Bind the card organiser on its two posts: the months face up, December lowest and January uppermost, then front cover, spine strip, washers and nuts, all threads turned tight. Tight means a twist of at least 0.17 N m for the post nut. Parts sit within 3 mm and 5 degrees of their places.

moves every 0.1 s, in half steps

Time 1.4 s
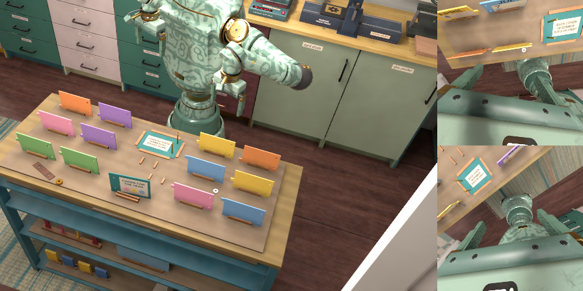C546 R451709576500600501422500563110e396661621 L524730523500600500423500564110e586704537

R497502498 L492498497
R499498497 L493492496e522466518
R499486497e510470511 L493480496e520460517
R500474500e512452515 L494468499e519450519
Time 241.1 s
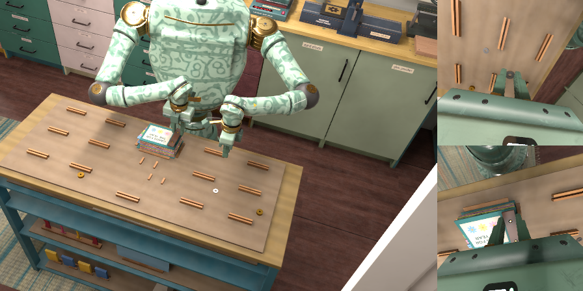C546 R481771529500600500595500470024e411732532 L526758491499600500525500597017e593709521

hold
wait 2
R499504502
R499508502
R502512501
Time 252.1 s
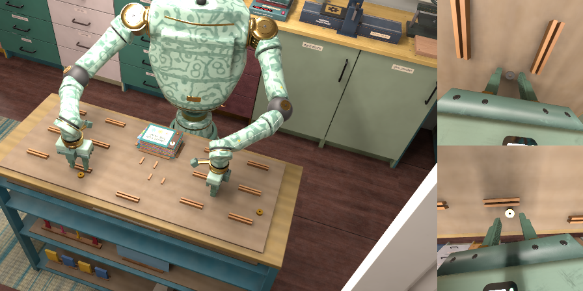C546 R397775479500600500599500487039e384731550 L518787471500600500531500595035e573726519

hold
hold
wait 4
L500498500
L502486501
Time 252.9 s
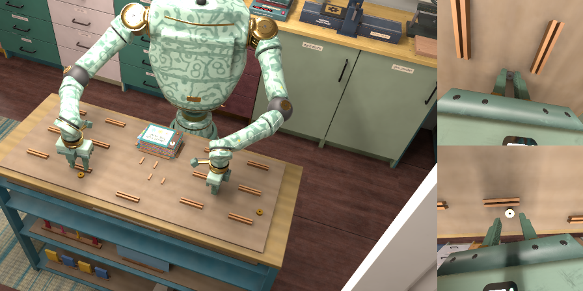C546 R397775479500600500599500487039e384731550 L518787471500600500531500595016e573726519

L497466505
L488452516
L476452535
L461460556
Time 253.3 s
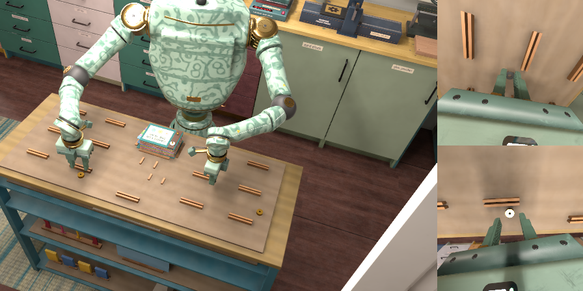C546 R397775479500600500599500487039e384731550 L515776476500600499531501595016e575722518

L445468577
L432468594
L422468607
L415466614
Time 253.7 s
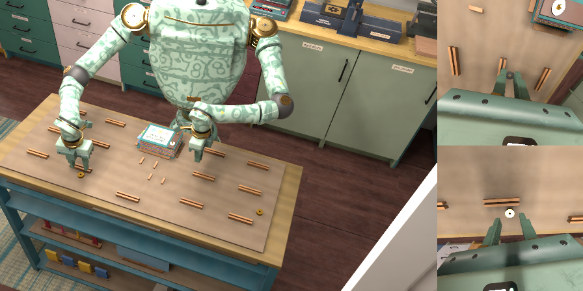C546 R397775479500600500599500487039e384731550 L500769497500600499531501595016e572718516

L414468616
L416468615e426472482
L425478604e425480488
L435492589e428486495
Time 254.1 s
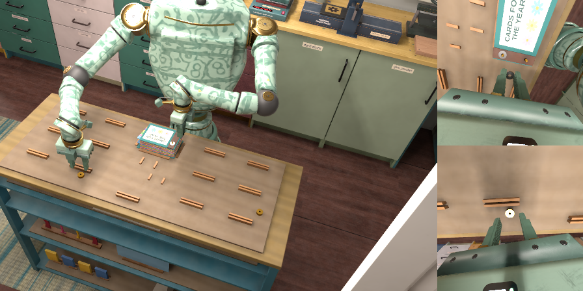C546 R397775479500600500599500487039e384731550 L483763521500600499531501595016e557713512

L450506568e442496502
L466516547502498501500e461506506
L480520528
L494516510
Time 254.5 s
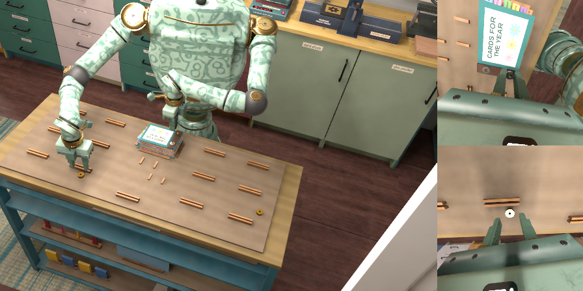C546 R397775479500600500599500487039e384730550 L476766530500600500530500595016e548714513

L499510502
hold
hold
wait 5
R500512500500496500500 L504504500
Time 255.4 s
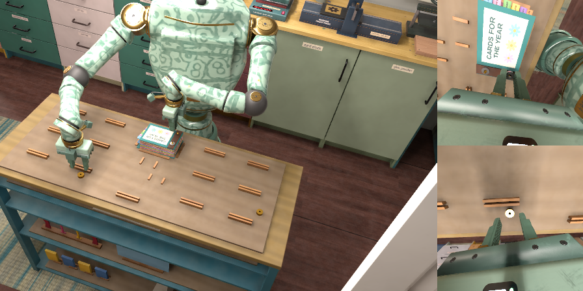C546 R397775479500600500599500487039e384730550 L476766530500600500530500595016e548715513

R500522500500494500500 L508508498
R498532499500492500500 L514512497
R498540499500492500500 L515512498
R500538500500494500500 L514512497
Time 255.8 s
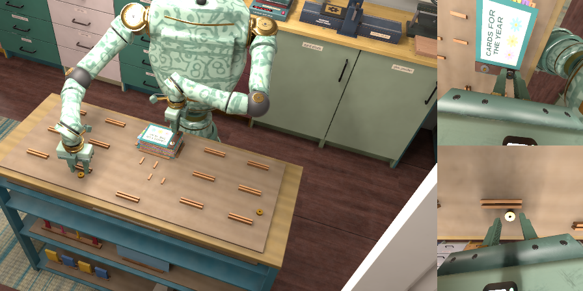C546 R397780479500600500600500492039e386733550 L478768529500600500530500595016e550717514

R500528500 L510510499
R500518500 L504510500
R500510500 L503512499
R499506502 L500512500
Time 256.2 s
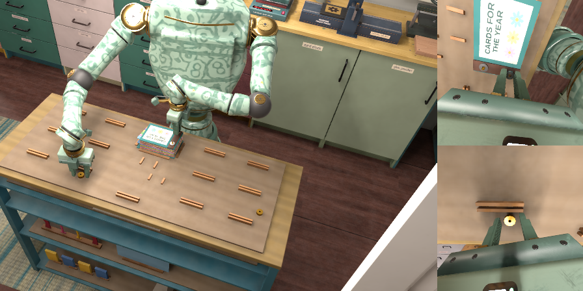C546 R397785479500600500600500493039e387734551 L480770529500600500530500595016e552718514

L500512500
hold
hold
hold
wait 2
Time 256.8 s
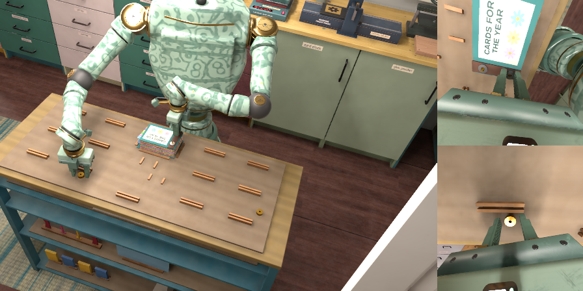C546 R397786479500600500600500493039e387735551 L480771528500600500530500595016e552719514

R500502500500500500478 L502506501
hold
L500508500
L499508502
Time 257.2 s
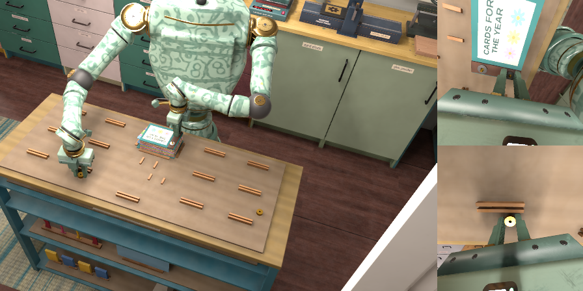C546 R397786479500600500600500493023e387735551 L480772528500600500530500595016e552720515

L499506502
R502500501 L500504500500500500512
R502488501
R502474501
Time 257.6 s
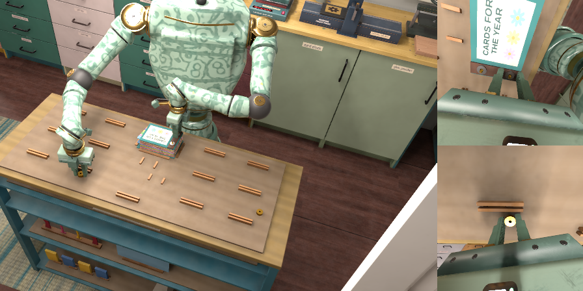C546 R397785479500600500600500493023e387734551 L480773529500600500531500595028e552720515

R510462504 L500498500
R521454511 L500492500
R543460522 L502474501
R566474534500502500500 L506458499
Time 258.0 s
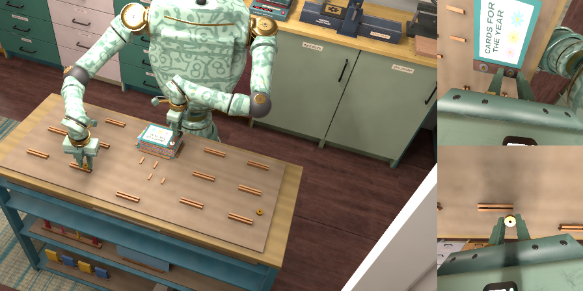C546 R404775483500600499600500493023e384731551 L480768528500600500531500595028e552718514

R586480544 L516458486500498500500e515466488
R605482551501502498500 L530468471500494500510e530476490
R621482559501502498500 L545488458500492500500
R633480566501504498500 L559504443500488500500
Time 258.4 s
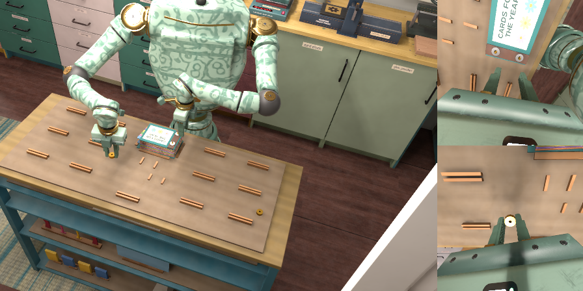C546 R428770495500600499600500491023e384731551 L488763521500600500526500597038e559713512

R639478568e529494461 L576514427500486500500
R639478568501502498500e543492449 L587518417500484500500
R633480566501502498500e552486443 L597522409500482500500
R625482564501504498500e560484438 L603522399500480500500
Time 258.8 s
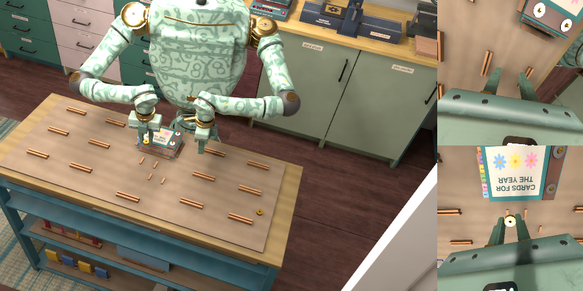C546 R456766509500600499599500489023e392730542 L507767501499600500513500599038e577715516

R613486557e565486441 L609522393498480499500
R595492548e565488453 L612522393498480499500
R573502538501502498500 L612522393498480499500
R551510527 L608520395498480499500
